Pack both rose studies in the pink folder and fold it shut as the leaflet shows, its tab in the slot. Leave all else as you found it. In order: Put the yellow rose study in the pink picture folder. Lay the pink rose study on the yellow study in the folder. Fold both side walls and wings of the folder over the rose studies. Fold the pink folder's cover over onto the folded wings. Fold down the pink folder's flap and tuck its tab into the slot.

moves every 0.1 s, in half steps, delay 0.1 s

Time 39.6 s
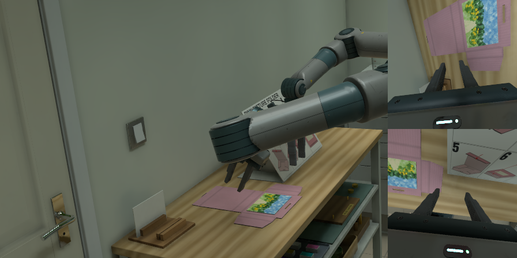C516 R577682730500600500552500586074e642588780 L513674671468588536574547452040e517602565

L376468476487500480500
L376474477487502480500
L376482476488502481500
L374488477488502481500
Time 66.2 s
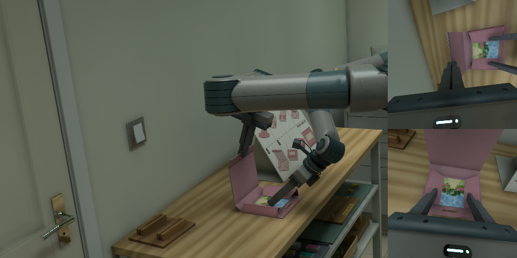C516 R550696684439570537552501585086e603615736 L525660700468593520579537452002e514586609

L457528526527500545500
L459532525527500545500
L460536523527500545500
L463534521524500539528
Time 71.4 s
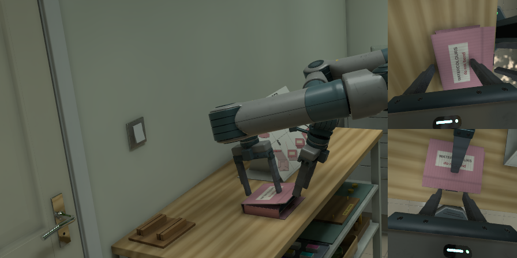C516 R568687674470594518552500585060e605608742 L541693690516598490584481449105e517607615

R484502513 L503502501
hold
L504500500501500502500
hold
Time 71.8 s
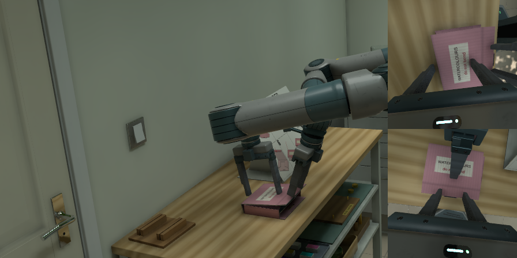C516 R565687676471594518552500585060e606607744 L541693690515598491584482449105e517606615

hold
hold
R507512492 L507500496499500498489
R512526485 L512500494
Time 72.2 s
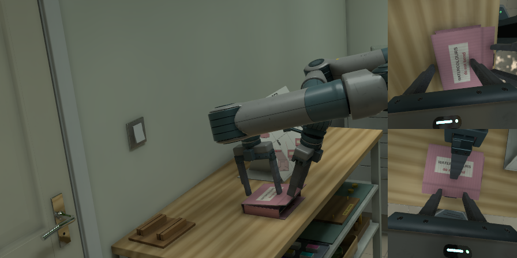C516 R565687676471594518552500585060e606607744 L541693690515599491584483449104e517606614

R513536482
R510538488 L509500495501500502500
R508538494 L504498498502500504500
R505536497
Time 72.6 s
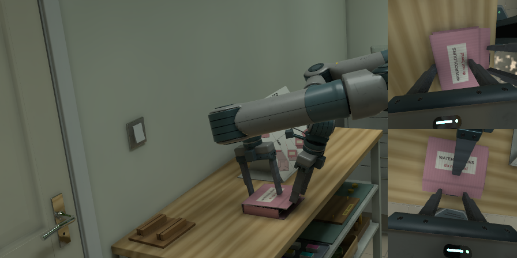C516 R566693673471594518552500585060e605611742 L543693689515598491584482449093e517607614

R503532501 L503498501502500504500
R503532501
R501528502
R497522504 L502500499
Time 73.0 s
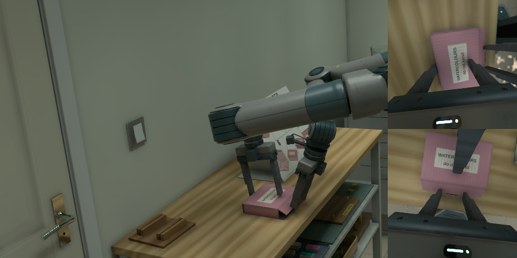C516 R566697673470594518552500585060e605614741 L543693689513599492584484448093e517607614

hold
R497512504
hold
hold
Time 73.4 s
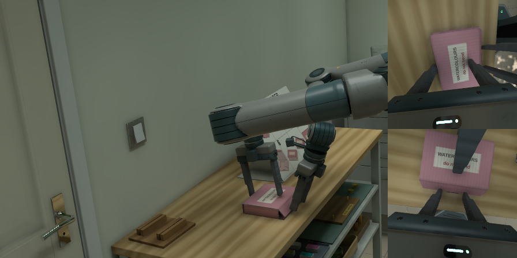C516 R566699673470594518552500585060e606615741 L543694689513599492584484448093e517607614

hold
hold
hold
R493502508
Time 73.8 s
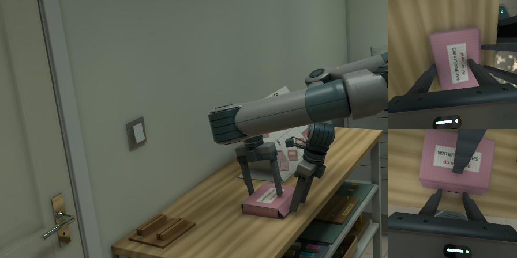C516 R565699673470594518552500585060e606616741 L543694689513599492584484448094e517607613

R484502513 L504500500499500498500
R476502519
R474500520 L508500498498500496500
R476498519 L513500495
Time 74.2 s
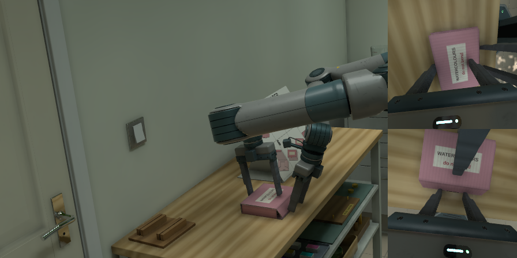C516 R564700674471594517552500585060e606615741 L542694689513599492584485449096e517607613

R481496516 L516502492
R487500513 L516506492499502498500
R492502511 L515510495500502500500
R496502506 L513512495502500504507
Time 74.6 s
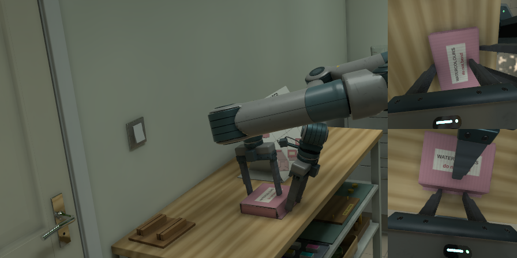C516 R562700675472594517552500585060e606614742 L542694689512599493584486448096e516607613

R502500504 L512512496503500505500
hold
hold
L507508496
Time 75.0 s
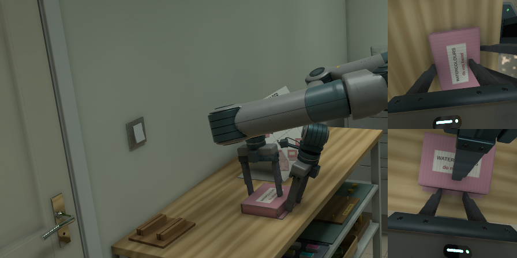C516 R562700676471594517552500585060e606615742 L542694689509599495585490448095e516607613

hold
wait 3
R517488494500500500520 L504502500
R531474486 L501492502
R549452486 L496460504
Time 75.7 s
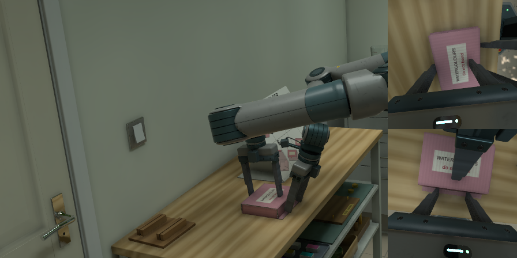C516 R563699675471594518552500585080e606615742 L542694689509599494585489448095e516607613

R555430493 L492422506501500502500
R558410504e505458522 L490392507e492438497
R559398510 L491382509e493434504
R561392514 L491382509e495434503
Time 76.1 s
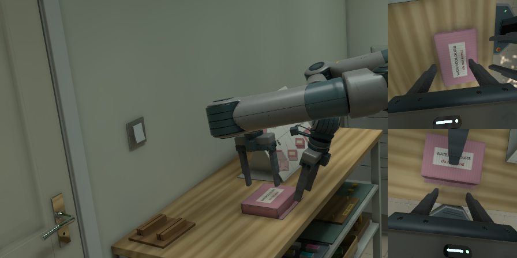C516 R571688674471594517552500585080e606610744 L541683690509599495585490448094e515602612

R556398514 L491388509e497436508
R541426510 L494418505e499456507
R523458506 L496454502
R511484504502502499500 L500482500
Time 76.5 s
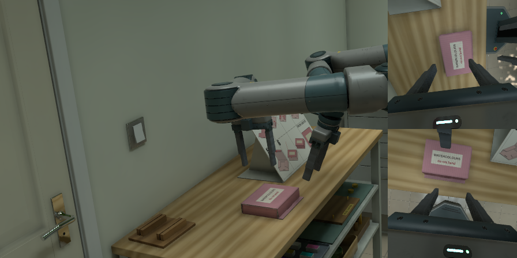C516 R579673676471594517552501585080e607601748 L539666691509599495585490448094e515591612

hold
hold
hold
hold
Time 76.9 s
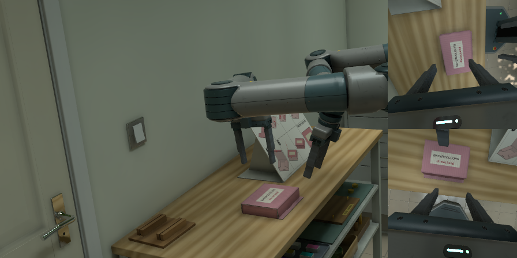C516 R580672677471594518553500585080e607600748 L539665691509599495585489448094e515590612

hold
L504498500
hold
hold
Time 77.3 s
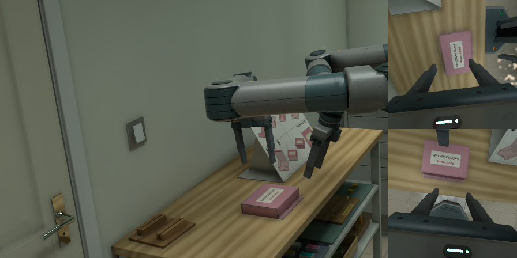C516 R580672677471594518553500585080e607600748 L539665691509599495585490448094e515590612

hold
hold
hold
hold
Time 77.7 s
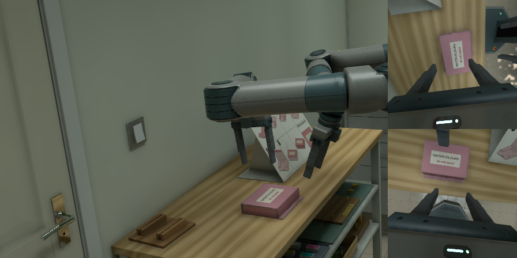C516 R580672677471594518553500585080e607600748 L539665691509599495585489448094e515590612

done
